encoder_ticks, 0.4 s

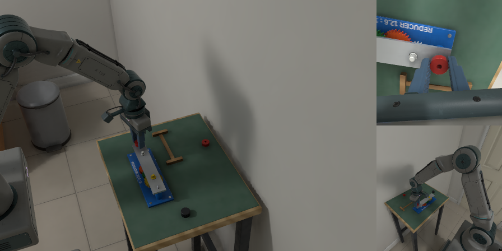R joints 0 27 7 110 -4 43 -6, 531 48 72, 1 0 -100, -27 96 0, 26. Torso joints 499. Base. Camera 333 -948 1014, 26 70 -66, 93 -37 -2
2047,2350,2128,3300,1999,2541,1978,26,499,0,0,2048

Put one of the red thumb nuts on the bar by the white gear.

2033,2353,2111,3300,2008,2536,2035,0,499,0,0,2048
